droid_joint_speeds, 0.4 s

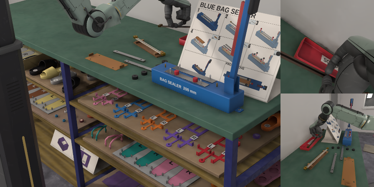R joints -3 24 87 -17 -75 11, 735 -12 114, -1 -15 -99, 98 -20 2, 0, tips 22 42 129, 25 65 131, 8 54 76, -13 52 68. Torso joints 716. Base. Camera -674 -1318 795, 59 66 -46, 73 -68 -5

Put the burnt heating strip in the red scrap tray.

[0.24, 0.49, -0.83, 0.10, 0.40, -0.22, 1.00, 0.000, 0.000, 0.000, 0.000, 0.000, 0.000, 0.000, 0.000, 0.000, 0.000, 0.000, 0.000, 0.000, 0.000, 0.000, 0.000]
